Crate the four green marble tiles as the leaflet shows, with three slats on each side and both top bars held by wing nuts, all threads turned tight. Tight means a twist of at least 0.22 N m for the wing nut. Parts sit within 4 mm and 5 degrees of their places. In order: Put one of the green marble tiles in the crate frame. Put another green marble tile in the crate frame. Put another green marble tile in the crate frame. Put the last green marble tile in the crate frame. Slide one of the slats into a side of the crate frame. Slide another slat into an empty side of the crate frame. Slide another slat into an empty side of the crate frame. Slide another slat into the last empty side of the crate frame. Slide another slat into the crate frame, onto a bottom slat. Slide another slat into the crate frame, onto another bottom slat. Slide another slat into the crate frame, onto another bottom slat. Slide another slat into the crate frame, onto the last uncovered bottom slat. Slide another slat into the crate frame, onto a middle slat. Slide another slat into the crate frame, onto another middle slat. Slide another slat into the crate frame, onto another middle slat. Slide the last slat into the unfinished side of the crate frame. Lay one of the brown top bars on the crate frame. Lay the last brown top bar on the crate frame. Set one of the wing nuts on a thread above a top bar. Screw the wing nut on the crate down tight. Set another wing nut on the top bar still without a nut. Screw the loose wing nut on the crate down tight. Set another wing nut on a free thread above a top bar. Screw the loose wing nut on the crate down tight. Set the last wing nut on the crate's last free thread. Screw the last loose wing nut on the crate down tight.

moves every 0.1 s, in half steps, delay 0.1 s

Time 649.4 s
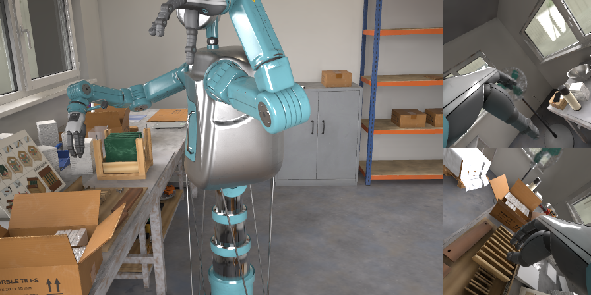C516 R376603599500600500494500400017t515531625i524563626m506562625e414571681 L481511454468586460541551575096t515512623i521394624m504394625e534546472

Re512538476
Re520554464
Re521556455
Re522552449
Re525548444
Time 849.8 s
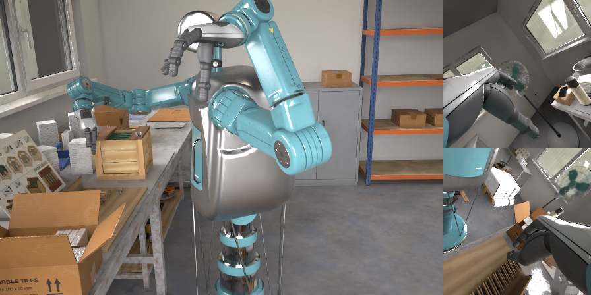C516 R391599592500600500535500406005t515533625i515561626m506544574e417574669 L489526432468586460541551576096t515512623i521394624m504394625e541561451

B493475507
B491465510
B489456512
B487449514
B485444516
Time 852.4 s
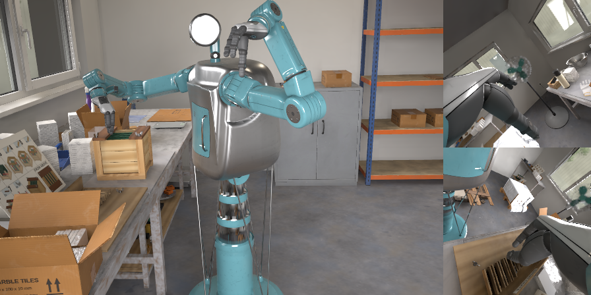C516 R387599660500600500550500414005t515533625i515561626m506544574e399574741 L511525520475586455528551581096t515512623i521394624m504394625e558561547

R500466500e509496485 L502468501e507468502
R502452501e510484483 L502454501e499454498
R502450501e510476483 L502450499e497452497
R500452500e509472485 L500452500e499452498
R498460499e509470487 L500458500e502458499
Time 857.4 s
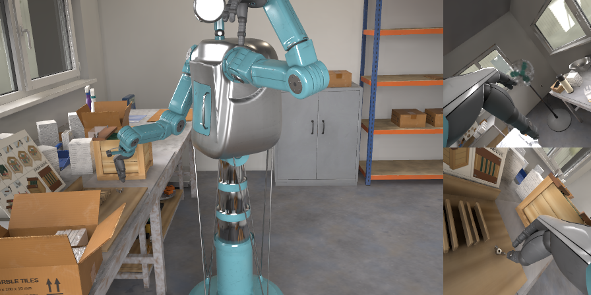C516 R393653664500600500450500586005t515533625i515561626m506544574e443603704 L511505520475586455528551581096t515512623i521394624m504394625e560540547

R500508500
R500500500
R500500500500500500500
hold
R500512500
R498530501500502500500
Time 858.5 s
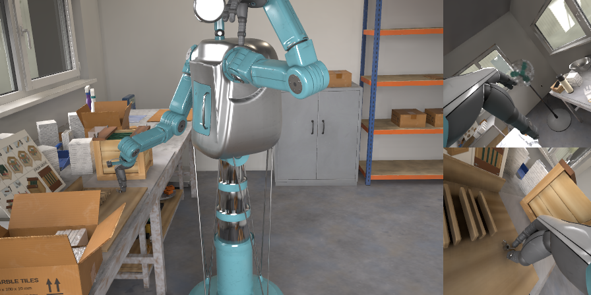C516 R393661664500600500451500587004t515533625i515561626m506544574e445603703 L511505520475586455528551581096t515512623i521394624m504394625e560540547

R500502500i501495500e495498503
Rt500505500i501494500e493498504
Rt500505500i501495500
Rt500505500i501494500
Rt500504498i500496498
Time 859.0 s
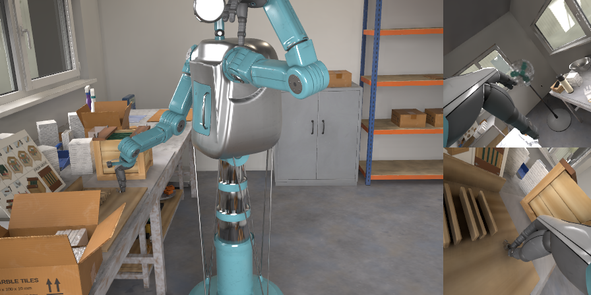C516 R393662664500600500451500587000t515540625i517555627m506544574e444603703 L511505520475586455528551581096t515512623i521394624m504394625e560540547

Rt501507496i501492496m500500497
Rt501508496
R500490500t501512497i501491497m500500497
R500472500t501511498m500500497
R499450502t501510498i502490497m500500497
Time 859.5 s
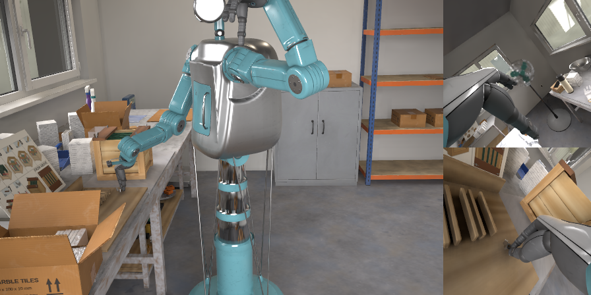C516 R393659664500600500450500587000t515541625i516554626m506544570e444603704 L511505520475586455528551581096t515512623i521394624m504394625e560540547

R499434504500498500500
R496430509500484500500m500500497e502506522
R492436517500464500500e500510541
R486442526502450501500m500500497
R485444531502444501500
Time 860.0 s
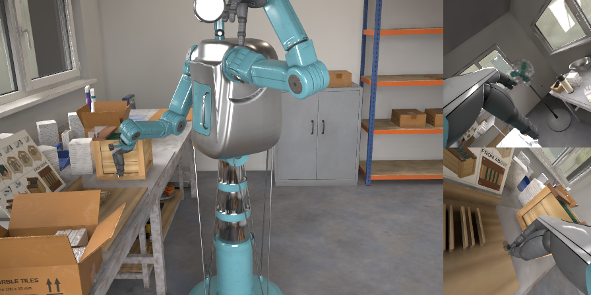C516 R391642667499600500433500574000t515541625i517554626m506544566e442605713 L511505520475586455528551581096t515512623i521394624m504394625e560540547

R482444534500442500500t502509497m500500497
R482446534500442500500
R480448536500442500500
R479450539501442502500
R478450541501442502500e475466595
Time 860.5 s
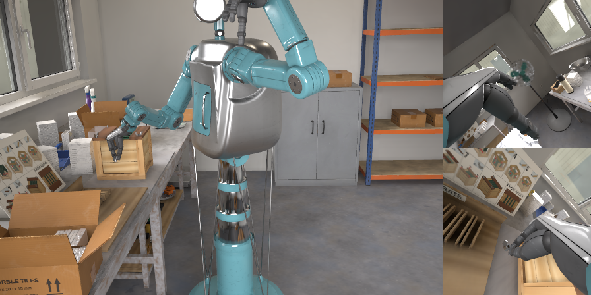C516 R386628677498600500405498530000t515541625i517554626m506544563e437601735 L511505520475586455528551581096t515512623i521394624m504394625e560540547

R478450543500442500500e475456595
R475444548500446500500
R473440557500454500500
R465436573501468502500
R455436590
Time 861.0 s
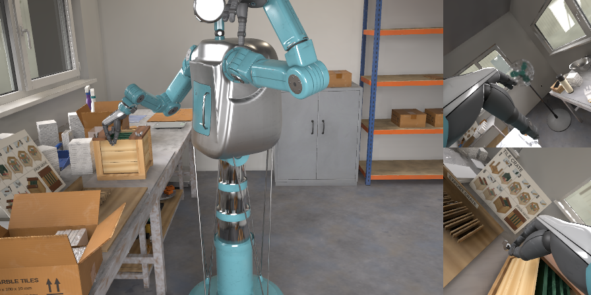C516 R379614691497600500401497487000t515541625i517554626m506544563e432588759 L511505520475586455528551581096t515512623i521394624m504394625e560540547

R453450599500480500500
R457470596500460500500
R462486593498446501500
R463496590498444501500
R465498588498442501500
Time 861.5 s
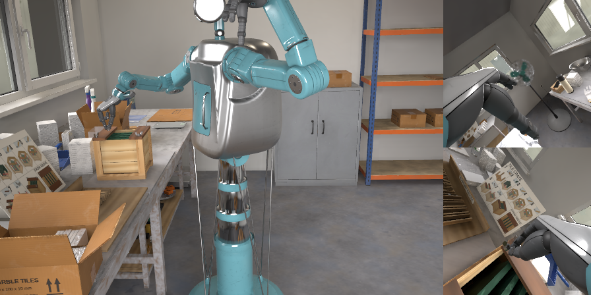C516 R368606716497600498412497453000t515541625i517554626m506544563e438565783 L511505520475586455528551581096t515512623i521394624m504394625e560540547

R465498588498442501500
R463498590499442502500
R465500590499444502500
R469500589498442501500
R471500586498442501500
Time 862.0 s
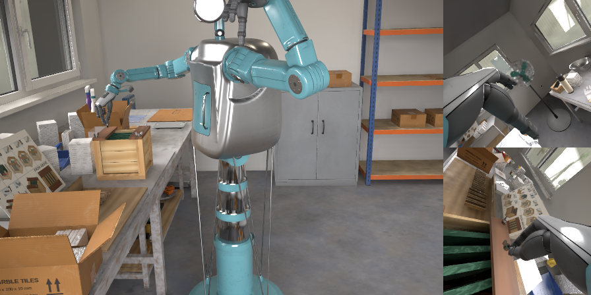C516 R359606739498600496445495416000t515541625i517554626m506544563e438556786 L511505520475586455528551581096t515512623i521394624m504394625e560540547

R475502577498446501500
R480502565500454500500
R483506554502468499500
R485510545502484499500
R491510529
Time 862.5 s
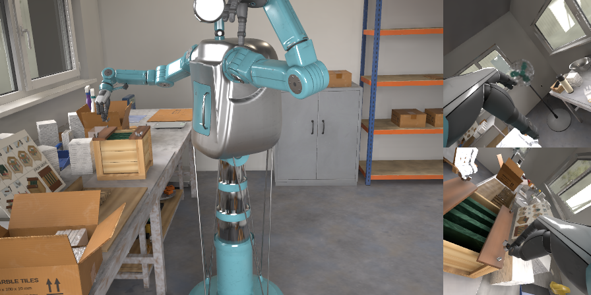C516 R354607756499600493476493403000t515541625i517554626m506544563e426561776 L511505520475586455528551581096t515512623i521394624m504394625e560540547

hold
hold
hold
hold
R502508501498500507500
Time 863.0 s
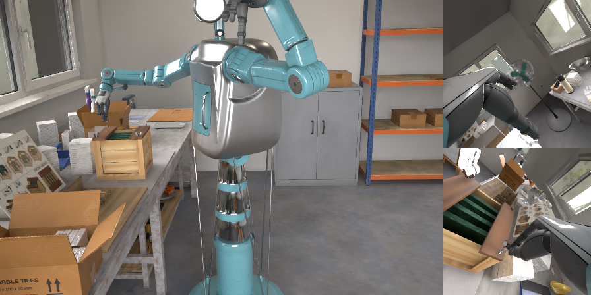C516 R353607757499600494476494403000t515541625i517554626m506544563e425561775 L511505520475586455528551581096t515512623i521394624m504394625e560540547

R503514503495500512500t503509497m500501500
R505514503494500510500
R502512501
R500512500
hold
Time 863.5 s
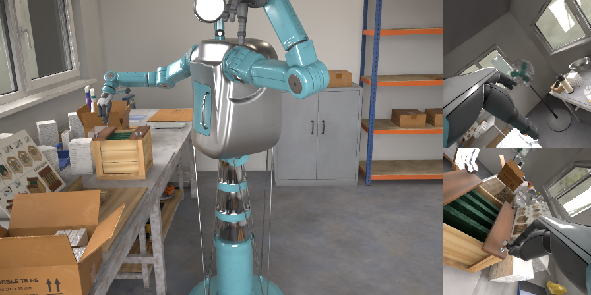C516 R354611758493599491477489403000t516541625i517554626m506545563e429563777 L511505520475586455528551581096t515512623i521394624m504394625e560540547

R500506500
R500508500
R500510500
R500508500
hold
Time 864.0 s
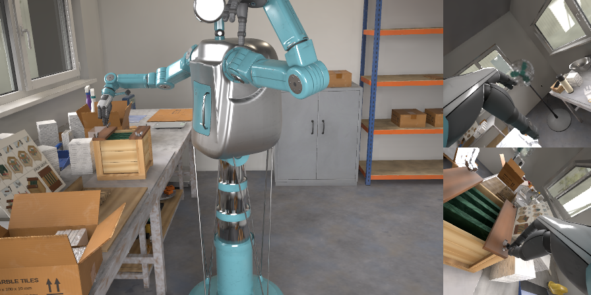C516 R354613758493599491477489403000t516541625i517554626m506545563e428564776 L511505520475586455528551581096t515512623i521394624m504394625e560540547

hold
hold
Rt502507498i501492498
Rt500502499i500497499
Rt500499500i500501500
Rt500499500
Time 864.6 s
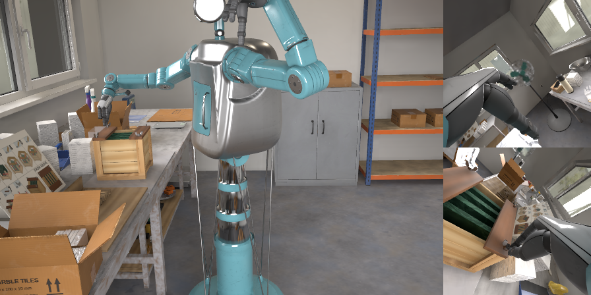C516 R354613758493599491477489403000t515539625i517554626m506545563e428564776 L511505520475586455528551581096t515512623i521394624m504394625e560540547

Rt501499500i500503500
Rt501498500i500505500
Rt500495500i499509500m500500502
Rt500490499i498517499m500499505
Rt499486499i498517497m500500506
Rt500484500i499515499
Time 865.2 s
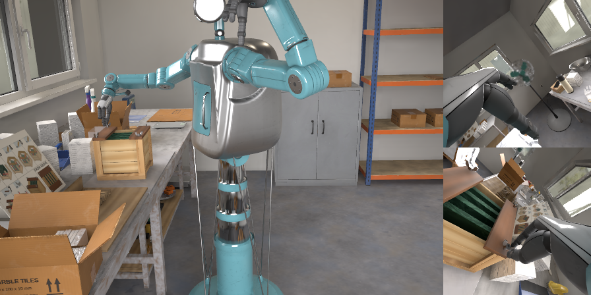C516 R354613758493599491477489403009t516531625i516565626m506544566e428564776 L511505520475586455528551581096t515512623i521394624m504394625e560540547

Rt500488500m500501504
Rm500499505
hold
hold
R500500500500502500500m500500501
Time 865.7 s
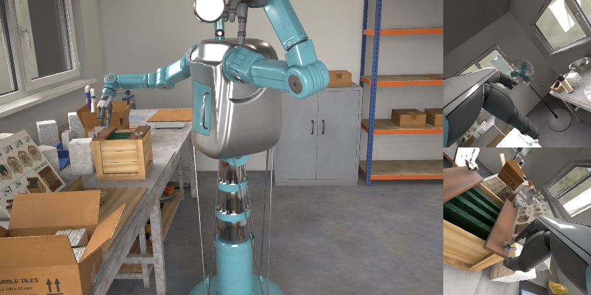C516 R354613758493599491477489403028t515517624i515576625m506544573e428564776 L511505520475586455528551581096t515512623i521394624m504394625e560540547

R506500498501522498500
R513500495505546497500
R518500491507556494500
R518498489505558495500
R514500492502558493500
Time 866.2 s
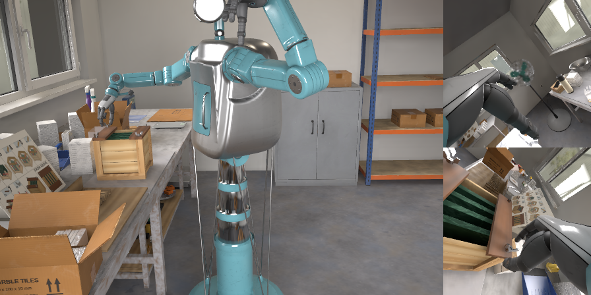C516 R356613757494600497448494415028t515517624i515576625m506544574e440558787 L511505520475586455527551581096t515512623i521394624m504394625e560540547

R517502494502558493500
R521504501500558492500
R524504506500554492500
R517502508499536496500
R507500504499516498500
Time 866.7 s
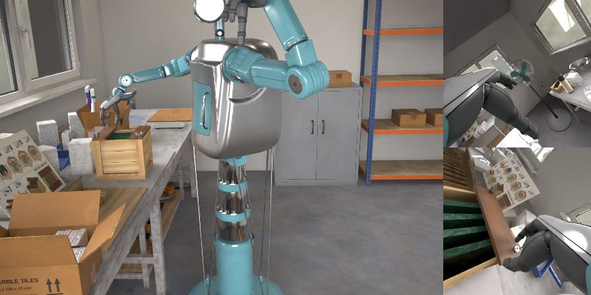C516 R361613757500600500414500450028t515517624i515576625m506544574e449553792 L511505520475586455528551581096t515512623i521394624m504394625e560540547

R501500502
hold
hold
R492502508
R483502515
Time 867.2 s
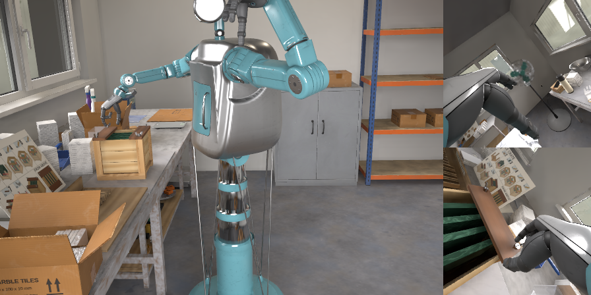C516 R362613757500600500412500453028t515517624i515576625m506544574e449553792 L511505520475586455528551581096t515512623i521394624m504394625e560540547

R485500522
R494500526
R506502530
R514502529
R522502521i499497500
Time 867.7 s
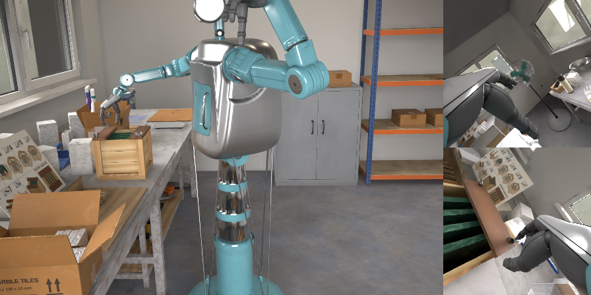C516 R360613763500600500412500452030t515517624i516579626m506544574e450554792 L511505520475586455528551581096t515512623i521394624m504394625e560540547

R528502511
R531500500i500495500
R529500491i501494500
R522500482i501494499
R514500474i501495499
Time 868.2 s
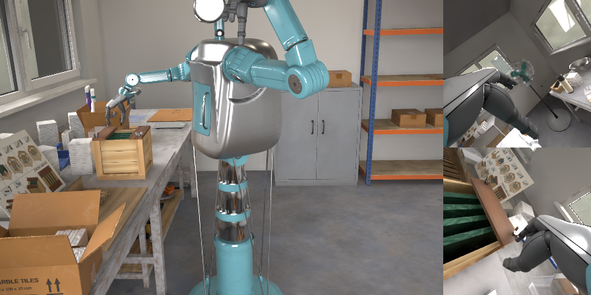C516 R366613764500600500412500453029t515517624i514577626m506544574e457559793 L511505520475586455528551581096t515512623i521394624m504394625e560540547

R504500468
R494500469
R485500473i501500500
R477502481i501503501e467472498
R471502491
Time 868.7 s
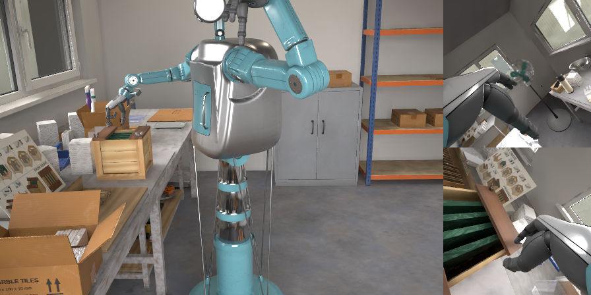C516 R366613758500600500412500453026t515517624i515571624m506544574e453556792 L511505520475586455528551581096t515512623i521394624m504394625e560540547

R469502502i500506501
R472500513i500506501
R477500523i499507501
R487500528
R496500532i498504500
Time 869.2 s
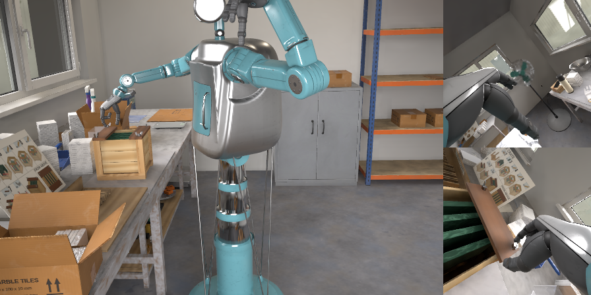C516 R360613759500600500412500452029t515517624i516577626m506544574e447551792 L511505520475586455527551581096t515512623i521394624m504394625e560540547

R508500531i498501499
R519502526i498499499
R527502516i499496499
R530500505i500494500
R530500494i501493500
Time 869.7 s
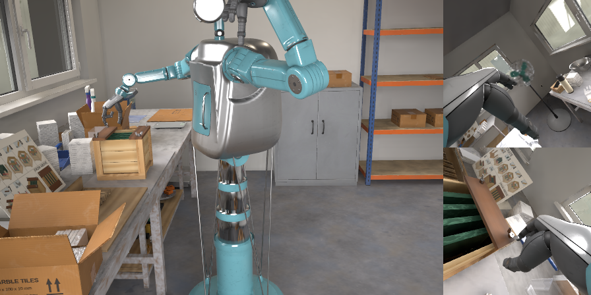C516 R363613765500600500412500453031t515517624i513582625m506544574e454557792 L511505520475586455528551581096t515512623i521394624m504394625e560540547

R526500487i502492500
R519500478i502492499
R511500470
R500500467
R490500470
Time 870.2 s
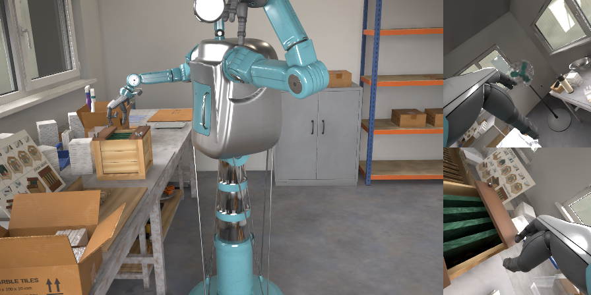C516 R368613761500600500412500453027t515517624i515573624m506544574e456559793 L511505520475586454528551581096t515512623i521394624m504394625e560540547

R479502476i501501501
R473502484i501503501e467470498
R470502495i501505501
R470502506i500506501
R475500517i499507501
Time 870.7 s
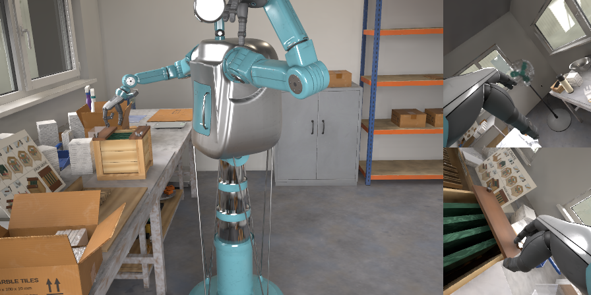C516 R362614757500600500412500453026t515517625i517572625m506544574e449552792 L511505520475586455527551581096t515512623i521394624m504394625e560540547

R483500523i499506501
R490500519
Ri498503500
hold
Ri498499499
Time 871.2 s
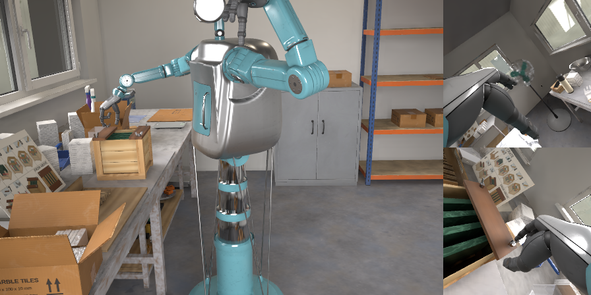C516 R359614760500600500412500452030t515517624i516579626m506544574e447551792 L511505520475586455528551581096t515512623i521394624m504394625e560540547

hold
R502500508i500497500
R503500520i500497500
R509500527i500496500
R517500525i500496500
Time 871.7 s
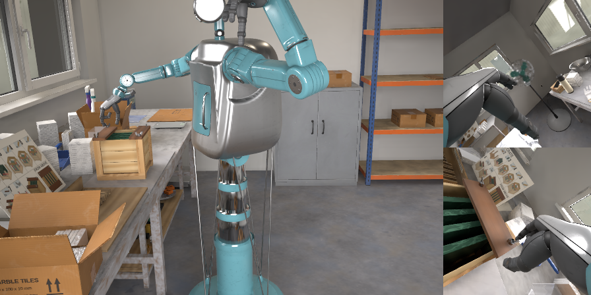C516 R360613762500600500412500453030t515517624i515579626m506544574e449553792 L511505520475586455528551581096t515512623i521394624m504394625e560540547

R525502516i500495499
R531500507
R531500494i501494499
R527500483i501495500
R516500475
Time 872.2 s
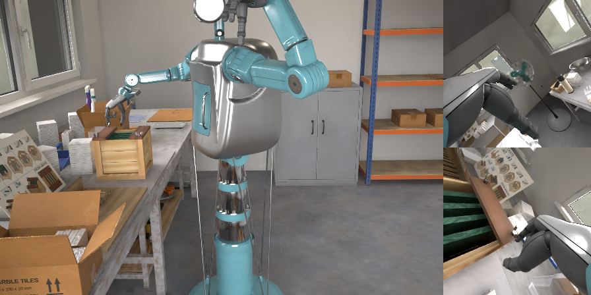C516 R366614765500600500412500453028t515517624i514576625m506544574e456559793 L511505520475586455528551581096t515512623i521394624m504394625e560540547

R507500469
R498500469i501499500
R486500471
R477502477i501502500e467472498
R470502487i501504501
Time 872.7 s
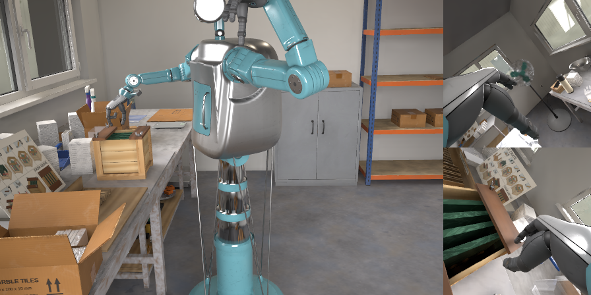C516 R366613758500600500412500453026t515517624i515571625m506544574e453556793 L511505520475586455528551581096t515512623i521394624m504394625e560540547

R469502500i500505501
R470500512i500506501
R477500523i499506500
R485500529i499505500
R496500532i498504500
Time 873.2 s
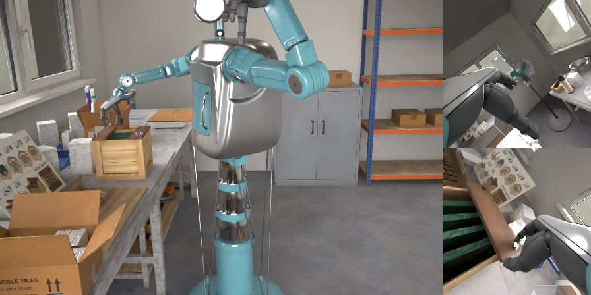C516 R360614759500600500412500452028t515517624i516576626m506544574e447551792 L511506520475586455527551581096t515512623i521394624m504394625e560540547

R508500531
R519502526
R525500516i499497500
R531500507i500495500
R530500496i500493500
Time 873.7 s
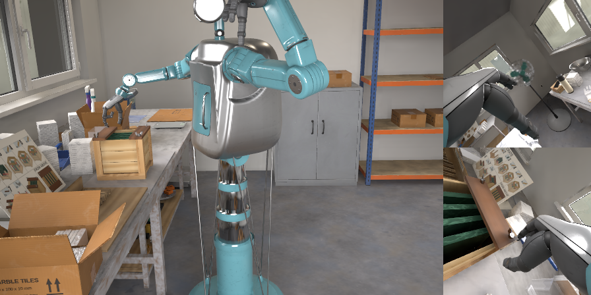C516 R363614765500600500412500453031t515517624i514582626m506544574e454557793 L511505520475586455528551581096t515512623i521394624m504394625e560540547

R525502485i501492499
R518502475i501492499
R508500469i502494499
R500500467i502496500
R488500470
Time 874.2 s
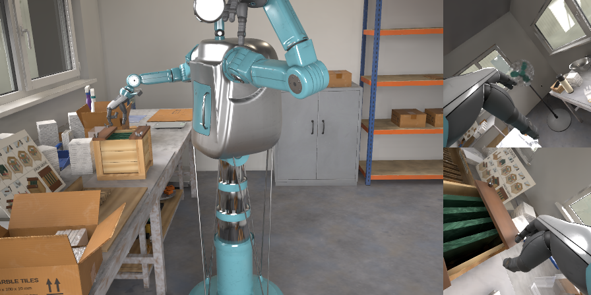C516 R368614761500600500412500453027t515517624i515573624m506544574e456558793 L511505520475586455528551581096t515512623i521394624m504394625e560540547

R477502477i501501501
R470502487i500503501e462466497
R469502500i500505501
R472500511i500507501
R479500522i499507500
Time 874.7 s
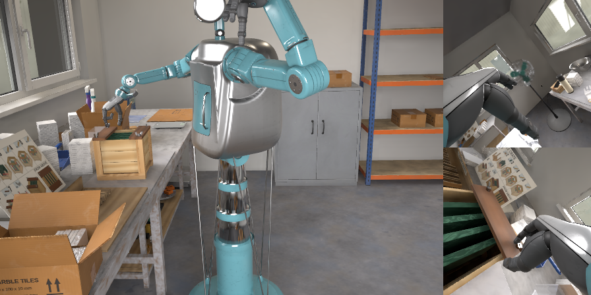C516 R362614757500600500412500453026t515517625i516571625m506544574e448552792 L511505520475586455527551581096t515512623i521394624m504394625e560540547

R485500522t500506500i499501500
R491500515t500512500i499500500
R492500502503500497500t500513500i499500500
R490500494506500492500t500500499i499498500
R487500491505500488500t500500499i500494499m500500498
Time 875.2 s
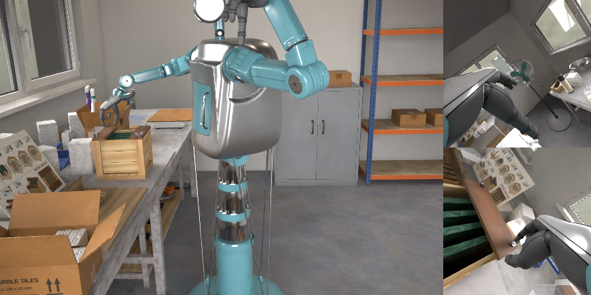C516 R359614760502600501412502452017t516528625i516576626m506544574e444547791 L511505520475586455527551581096t515512623i521394624m504394625e560540547

R487500489505500488500t500506498i500487498m500500497e438402475
R487500491508502490500t501509498i501488498m500500497e440404468
R489500490506500490500t500507499m500500497e452434467
R492500492502500493500t499498501i499505501m500500503e472470478
Rt499497502
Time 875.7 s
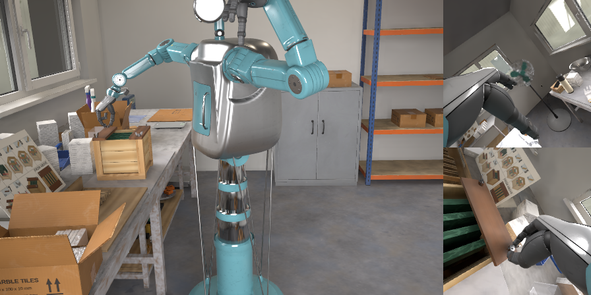C516 R356614757512599506413513453004t516534622i517562624m506544570e431529784 L511505520475586455528551581096t515512623i521394624m504394625e560540547

Rt500496501i499503501
Rt500502499i500495499m500500499
Rt500501500i500497500m500500501
Ri500497501m500500501
hold
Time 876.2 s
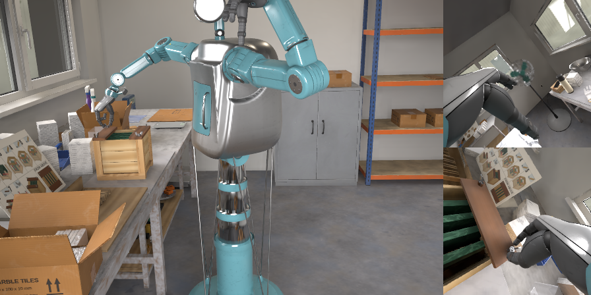C516 R356614757512599506413513453008t515532624i515565625m507543574e431529784 L511505520475586455528551581096t515512623i521394624m504394625e560540547

Rt500498500
R500500500502504499500t500504500i500496499m500500499
R500500500502524499500t500499500i500497499m499500500
R500500500500546500500t500503499i501494498m500500499e479446474
R500500500498558501500t500506498i501491497m500500497
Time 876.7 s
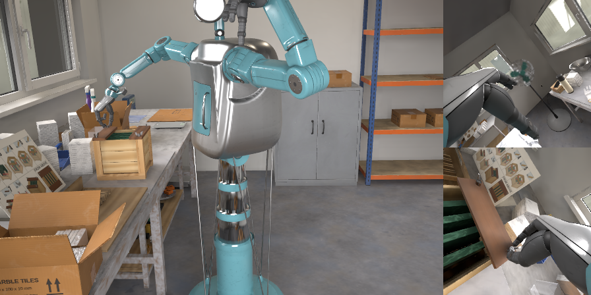C516 R356614757513599506408514463006t515532624i515563625m506544574e429524782 L511505520475586455528551581096t515512623i521394624m504394625e560540547

R501500502500558500500t501508498i501490497
R502500499499556498500t502506499i501494499m500500497e465442445
R502500499499554498500t501502500i500499500m500500497e487484481
R501500502498556501500t502501500m500500497
R501500502499570502500i500498499m500500497
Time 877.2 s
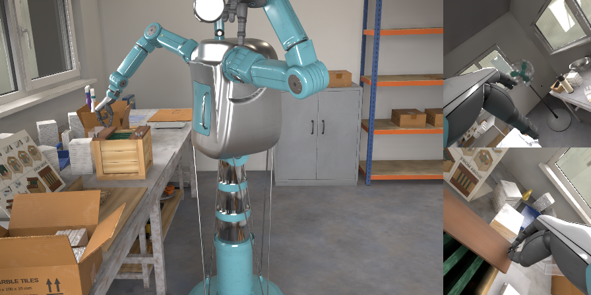C516 R356614757514599499402514511003t513534623i516559624m506544569e423513773 L511505520475586455528551581096t515512623i521394624m504394625e560540547

R501500502500588500500t502501500i500498500m500500497
R501500502500600500500m500500499e468502465
R502500501500604500500i500499500
R502500501500604500500t503502500m500500501
R502500501500604500500
